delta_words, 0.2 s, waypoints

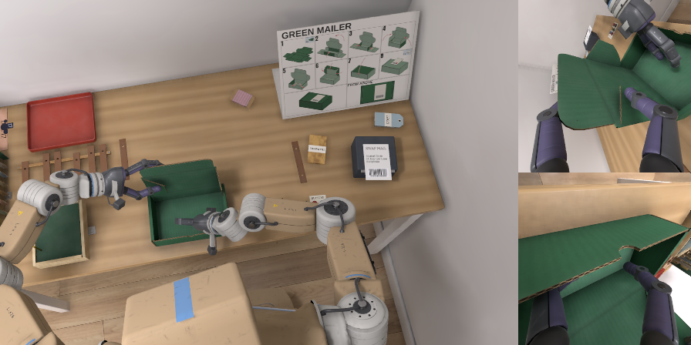R -194 1401 367, -55 80 25, -83 -53 -14, 55, tips 0 -35 146, 0 37 147. L -266 1232 439, 85 45 27, -28 82 -49, 59, tips 0 39 146, 0 -37 146. Base. Camera 1438, 0 94 35, 100 0 0

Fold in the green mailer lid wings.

R right 4 down 9 tipaway 0 open 22t500479500i500500500 L right 2 up 3 near 1 tipaway 9 cw 3 close 1t500498500i500500500
